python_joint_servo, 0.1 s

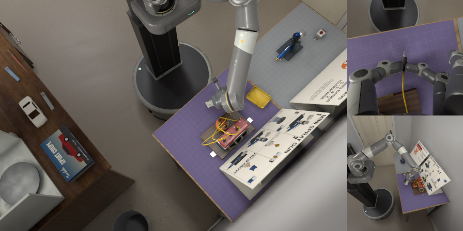R joints -35 69 -57 96 -95 -95 83, 520 0 37, -41 14 -90, 14 99 8, 4, tips 0 -17 158, 30 102 173, 0 10 161, -30 101 173. Torso joints 842. Base. Camera 903 -377 1388, -30 10 -95, 56 82 -9
arm.servo_j([-0.617, 1.212, -0.987, 1.673, -1.650, -1.661, 1.443])
arm.gripper.move(0.004)
arm.move_thumb(0.000, -0.017, 0.158)
arm.move_index(0.030, 0.102, 0.173)
arm.move_middle(0.000, 0.010, 0.161)
arm.move_ring(-0.030, 0.101, 0.173)
torso.move(0.842)
base.move(0.000, 0.000, 0.000)

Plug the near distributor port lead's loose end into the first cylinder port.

arm.servo_j([-0.619, 1.204, -0.989, 1.672, -1.655, -1.668, 1.451])
arm.gripper.move(0.000)
arm.move_thumb(0.000, -0.009, 0.153)
arm.move_index(0.030, 0.097, 0.175)
arm.move_middle(0.000, -0.002, 0.154)
arm.move_ring(-0.030, 0.096, 0.175)
